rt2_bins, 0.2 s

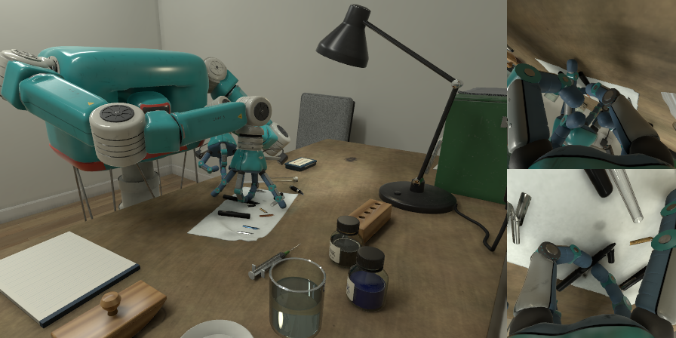R 449 23 4, 5 -17 -98, 27 -95 18, 5, tips 0 -9 111, 92 0 113, 0 9 110, -89 0 114. L 348 50 37, 54 -46 -70, -55 44 -71, 6, tips 0 0 123, 20 0 91, 0 -19 91, -19 0 91. Camera 930 -500 315, -63 72 -31, 75 66 -1

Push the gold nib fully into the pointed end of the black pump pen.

0 127 129 129 144 134 132 255 128 128 128 126 128 130 128 128 128 130 128 129 128 128 128 128 128 128 243 128 128 128 128 128 128 128 128 128 128 128 128
